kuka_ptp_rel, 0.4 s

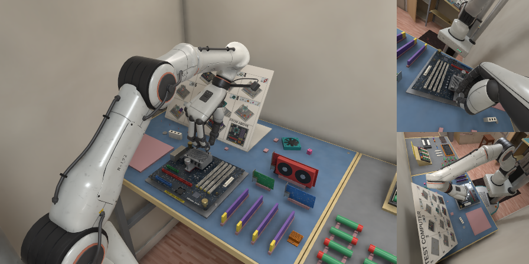R joints -20 45 61 -41 139 147, 570 214 75, 0 -1 -100, -100 -1 0, 9, tips 21 50 176, 34 79 177, 9 82 178, -14 60 80, -31 59 73. Torso joints 406. Base. Camera 65 -424 667, 49 67 -56, 79 -61 -4

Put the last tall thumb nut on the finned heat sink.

PTP_REL {A1 2.46, A2 -1.71, A3 2.98, A4 10.85, A5 -7.26, A6 15.00}
GRIP(0.0)
